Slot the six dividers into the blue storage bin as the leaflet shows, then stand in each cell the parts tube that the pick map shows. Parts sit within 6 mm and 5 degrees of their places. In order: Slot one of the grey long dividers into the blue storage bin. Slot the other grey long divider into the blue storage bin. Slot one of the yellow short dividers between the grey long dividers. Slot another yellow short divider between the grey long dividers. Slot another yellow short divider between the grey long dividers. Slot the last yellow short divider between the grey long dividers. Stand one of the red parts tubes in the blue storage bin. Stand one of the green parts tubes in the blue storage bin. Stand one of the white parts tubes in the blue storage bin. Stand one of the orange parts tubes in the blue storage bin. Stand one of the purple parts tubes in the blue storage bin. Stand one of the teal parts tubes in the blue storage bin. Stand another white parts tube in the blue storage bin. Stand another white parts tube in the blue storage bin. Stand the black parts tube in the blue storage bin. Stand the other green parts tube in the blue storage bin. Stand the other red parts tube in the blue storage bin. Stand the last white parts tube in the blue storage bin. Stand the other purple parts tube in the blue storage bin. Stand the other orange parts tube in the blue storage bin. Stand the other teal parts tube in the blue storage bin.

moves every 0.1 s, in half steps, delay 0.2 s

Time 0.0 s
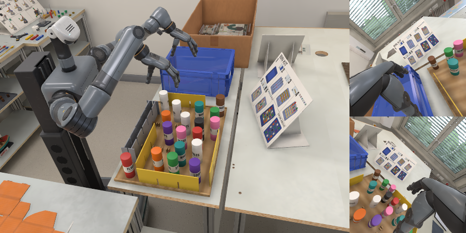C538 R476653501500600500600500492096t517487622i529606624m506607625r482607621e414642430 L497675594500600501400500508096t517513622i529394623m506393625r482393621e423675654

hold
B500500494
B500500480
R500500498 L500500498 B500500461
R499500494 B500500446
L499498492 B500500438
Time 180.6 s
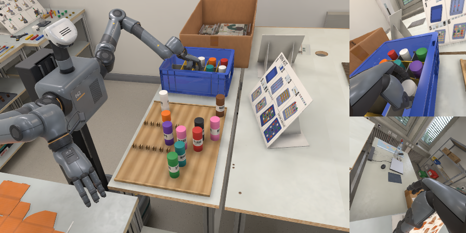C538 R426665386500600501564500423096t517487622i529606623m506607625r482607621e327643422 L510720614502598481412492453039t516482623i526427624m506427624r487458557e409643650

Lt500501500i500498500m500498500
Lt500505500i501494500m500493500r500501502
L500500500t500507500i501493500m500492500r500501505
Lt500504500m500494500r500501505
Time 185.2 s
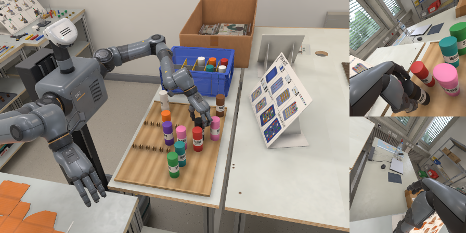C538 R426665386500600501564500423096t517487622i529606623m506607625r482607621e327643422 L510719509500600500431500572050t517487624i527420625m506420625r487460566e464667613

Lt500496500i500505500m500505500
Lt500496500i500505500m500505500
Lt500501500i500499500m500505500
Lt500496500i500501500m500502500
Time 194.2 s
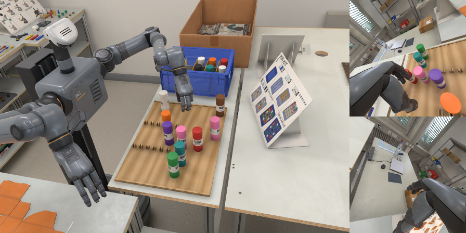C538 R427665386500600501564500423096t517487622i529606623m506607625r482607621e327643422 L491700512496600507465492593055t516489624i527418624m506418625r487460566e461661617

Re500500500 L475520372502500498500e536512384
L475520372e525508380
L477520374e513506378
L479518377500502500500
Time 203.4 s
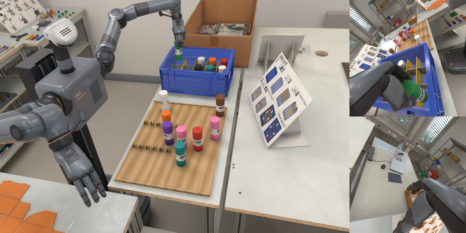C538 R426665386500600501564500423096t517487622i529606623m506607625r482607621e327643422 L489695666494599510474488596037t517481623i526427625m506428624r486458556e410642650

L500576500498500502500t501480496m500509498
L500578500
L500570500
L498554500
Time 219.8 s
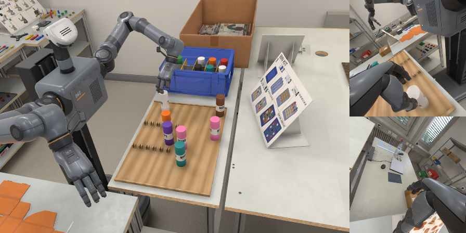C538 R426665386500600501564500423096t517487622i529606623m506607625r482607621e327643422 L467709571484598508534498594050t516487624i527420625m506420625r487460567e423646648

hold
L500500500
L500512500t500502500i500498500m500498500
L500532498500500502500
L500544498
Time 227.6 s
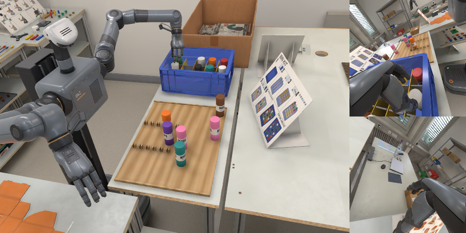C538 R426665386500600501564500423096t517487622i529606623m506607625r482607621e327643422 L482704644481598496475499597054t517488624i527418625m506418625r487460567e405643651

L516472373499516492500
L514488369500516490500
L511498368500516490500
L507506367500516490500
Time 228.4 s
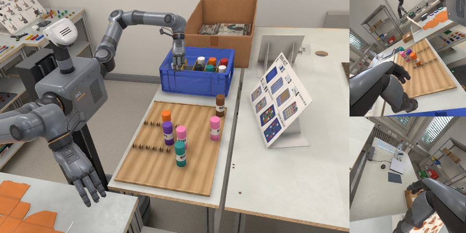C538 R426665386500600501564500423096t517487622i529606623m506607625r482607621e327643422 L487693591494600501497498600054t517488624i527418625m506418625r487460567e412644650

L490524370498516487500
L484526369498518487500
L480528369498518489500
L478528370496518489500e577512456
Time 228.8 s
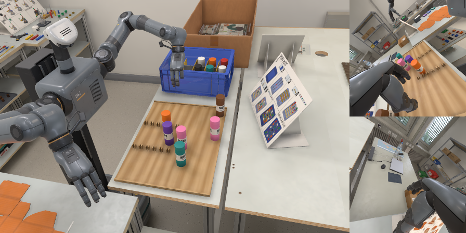C538 R426665386500600501564500423096t517487622i529606623m506607625r482607621e327643422 L485698559504600501512499599054t517488624i527418625m506418625r487460567e429647645

L473528372496518487500
L471526373498516487500
L468526377497514491500
L472522392495512493500
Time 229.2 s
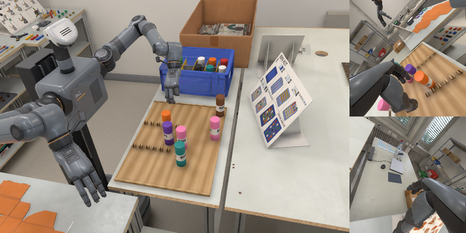C538 R426665386500600501564500423096t517487622i529606623m506607625r482607621e327643422 L479704531512599498525499597054t517488624i527418625m506418625r487460567e447651633

L477520411497508493500
L484516440497504495500e530502454
L490510466498502498500e517500472
R500498502 L496504485
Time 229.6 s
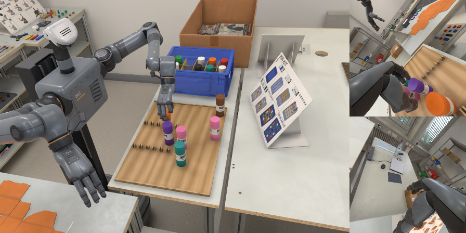C538 R426665386500600501564500423096t517487622i529606623m506607625r482607621e327643422 L474707511516599496532499595054t517488624i527418625m506418625r487460567e457654622

L501502494
R500500502
L500502500
hold
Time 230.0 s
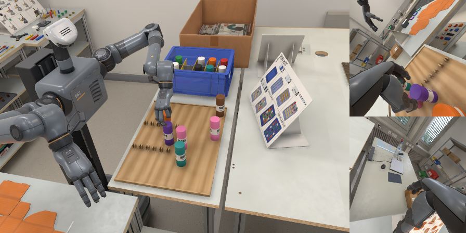C538 R426665386500600501564500423096t517487622i529606623m506607625r482607621e327643422 L473709506517598495533499594054t517488624i527418625m506418625r487460567e459654618

hold
hold
hold
L502500500
hold
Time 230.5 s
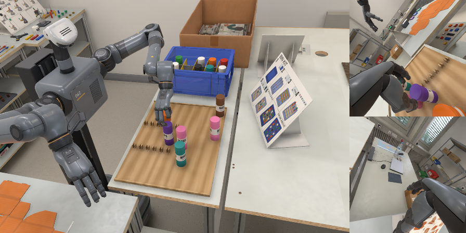C538 R426665386500600501564500423096t517487622i529606623m506607625r482607621e327643422 L472709506517598495533499594054t517488624i527418625m506418625r487460567e459654618

hold
L500500500
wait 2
L500522500500502500500
L500542500
L502548502
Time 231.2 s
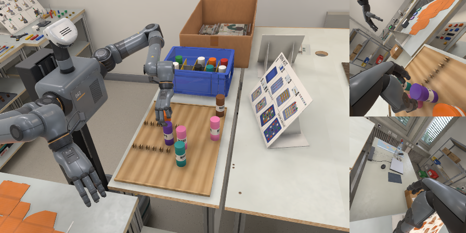C538 R426665386500600501564500423096t517487622i529606623m506607625r482607621e327643422 L473709506517598495533499594054t517488624i527418625m506418625r487460567e459655618

L502540500
L500524500
hold
hold
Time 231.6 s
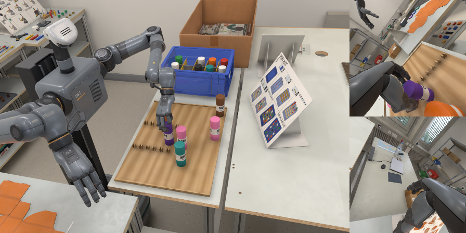C538 R426665386500600501564500423096t517487622i529606623m506607625r482607621e327643422 L473719506516599495534499594054t517488624i527418625m506418625r487460567e460659618

hold
Lt500497500i500503500m500503500
Lt500495500i500505500m500505500
Lt500495500m500505500
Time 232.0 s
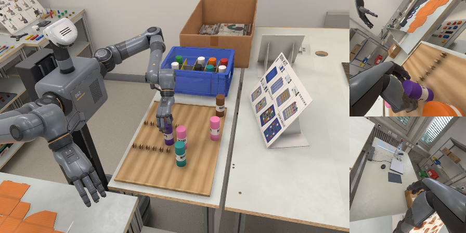C538 R426665386500600501564500423096t517487622i529606623m506607625r482607621e327643422 L473719506516599495534500594054t517488624i527418625m506418625r487460567e460659618

Lt500496500i500505500m500505500
Lt500496500i499506500m500505500
Lt500496500i499506500m500505500
Lt500501500i500501500m500505500
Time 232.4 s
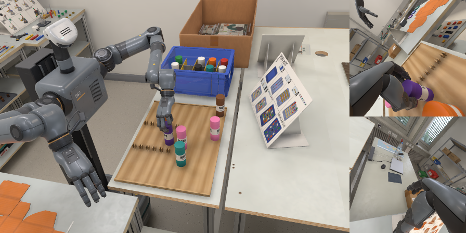C538 R426665386500600501564500423096t517487622i529606623m506607625r482607621e327643422 L473719506516599495534500594042t517483624i526425625m506425625r487460567e460659618

Lt500497499i500503499m500501499
Lt501488498i500506498m500504498r500500498
Lt501481497i499509498m500506498r500500497
L500496500r500500497
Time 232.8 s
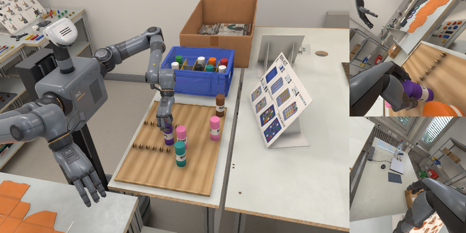C538 R426665386500600501564500423096t517487622i529606623m506607625r482607621e327643422 L473719506516599495534500594039t517483623i526427624m506427624r487460566e460659618

L500476500t502482497i499510499m500508499r500500497
L498448500m500508498r500500497
L498416500i499511498r500500497e491464503
L497394504t502482496m500508497r500500497e487456504
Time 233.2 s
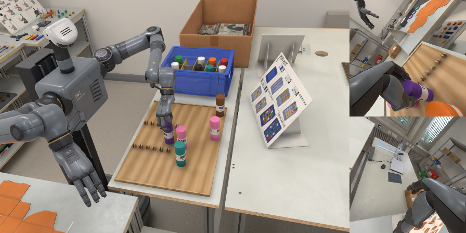C538 R426665386500600501564500423096t517487622i529606623m506607625r482607621e327643422 L473713506516598495534500594037t516481623i526427625m506427625r487460562e460657618

L501386520500498502500t502481496m500509497r500500497e479458515
L505388541500496502500r500499497
L512402569500490502500
L517422592500486502500
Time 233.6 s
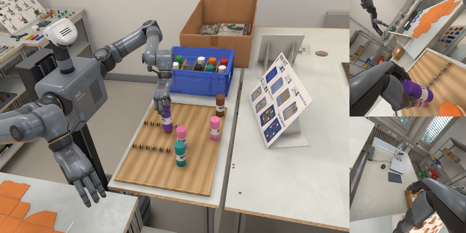C538 R426665386500600501564501423096t517487622i529606623m506607625r482607621e327643422 L473693509516598495533500594037t516481623i526427625m506428624r487460559e457650619

R502498502 L520442607500484502500r500499499
L521456615500482500500
R498500500 L522468617502480500500
L524476620502480502500
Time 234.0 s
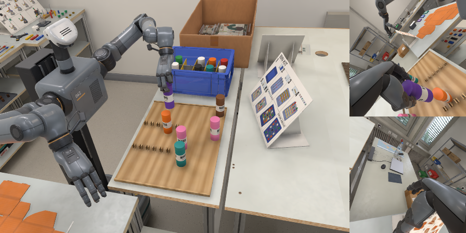C538 R427665386500600501564500423096t517487622i529606623m506607625r482607621e327643422 L478677532517598496521500598037t516481623i526427625m506428624r487458557e441645636

L524482622502480502500
L526488622502478500500
L526492622502478500500
L526496622502478500500
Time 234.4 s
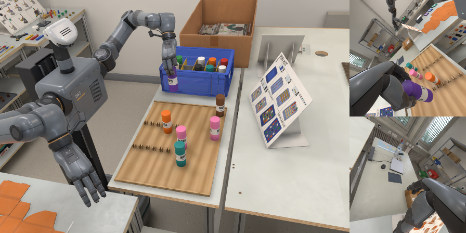C538 R426665386500600501564501423096t517487622i529606623m506607625r482607621e327643422 L484672558517599499505500600037t516481623i526427625m506428624r487458557e423644647

L526498622502480502500e438504518
L524500622502480502500e447506513
L526502622502478500500e454506510
L526504622502478500500e461500505
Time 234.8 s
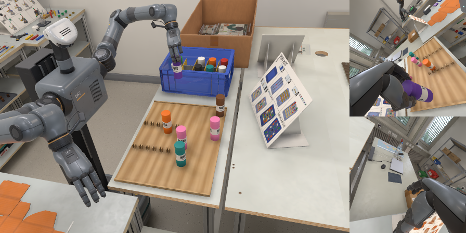C538 R426665386500600501564501423096t517487622i529606623m506607625r482607621e327643422 L489672584516599502490500599037t516481623i526427625m506428624r487458557e408644651

L524504620502480500500e469500503
L524506622502480500500
L526508622502478500500t503480496m500508498r500499500
L524510620502478500500
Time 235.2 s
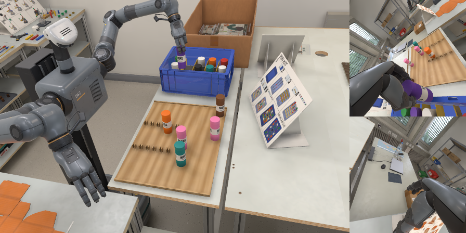C538 R426665386500600501564500423096t517487622i529606623m506607625r482607621e327643422 L494672607515599505476499597037t516481623i526427625m506428624r487458557e402644652

L524514618502480500500
L524520618502480500500
L525528616502480498500
L523536614502482498500
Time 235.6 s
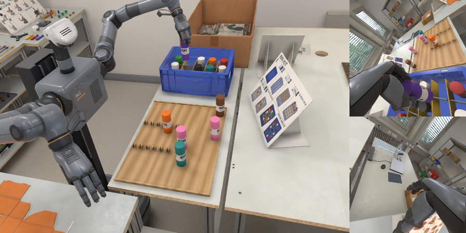C538 R426665386500600501564500423096t517487622i529606623m506607625r482607621e327643422 L500676637514599508460499591037t517481624i526427625m506428624r486457557e401644652

L521550601502486500500
L518562582502490500500
L512556551502492498500
L506542521
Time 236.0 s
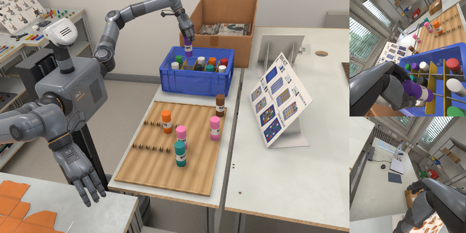C538 R426665386500600501564500423096t517487622i529606623m506607625r482607621e327643422 L505686659513599509450498587037t517481624i526427625m506428624r486457557e406645651

L501524506
L500512500502500500500
hold
hold
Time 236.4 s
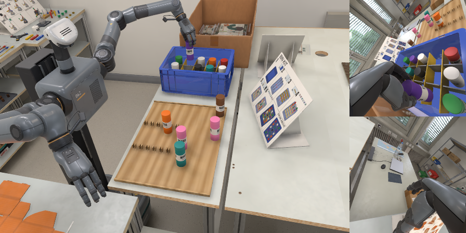C538 R426665386500600501564500423096t517487622i529606623m506607625r482607621e327643422 L506693662513599510449498586037t517481624i526427625m506428624r486457557e407645651

hold
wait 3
L498498500
L498498500
hold
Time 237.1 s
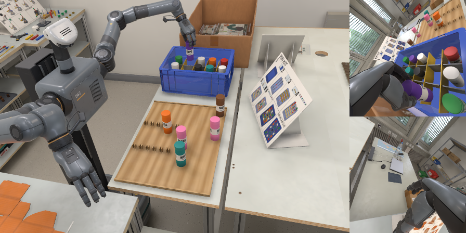C538 R426665386500600501564500423096t517487622i529606623m506607625r482607621e327643422 L506693662513599511449497586037t517481624i526427625m506428624r486457557e407645651

hold
L498520500
L498544500500500502500
L500564502
L502574502
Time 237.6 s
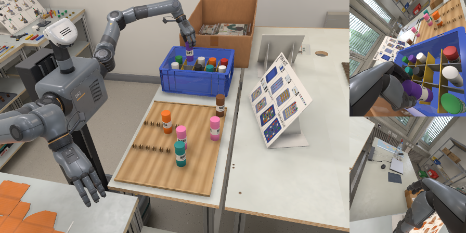C538 R426665386500600501564500423096t517487622i529606623m506607625r482607621e327643422 L505697662512599510449497586037t517481624i526427625m506428624r486457557e407645652

L500578500
L500576500500500500500
L498562500
L500544500
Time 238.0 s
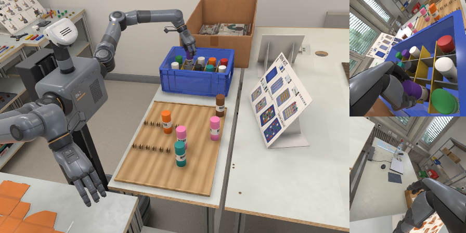C538 R426665386500600501564500423096t517487622i529606623m506607625r482607621e327643422 L505714662511599510449497586037t517481624i526427625m506428624r486457557e409646651

L500522500
L498506500
L498500500
R500500500
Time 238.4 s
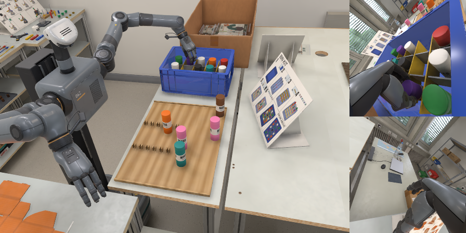C538 R426665386500600501564500423096t517487622i529606623m506607625r482607621e327643422 L505720662512599510449498586037t517481624i526427625m506428624r486457557e411647651

hold
hold
L500502500
L500502500
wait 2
L502502502t501490498i500506499m500504499
Lt501500500i500501500m500501500
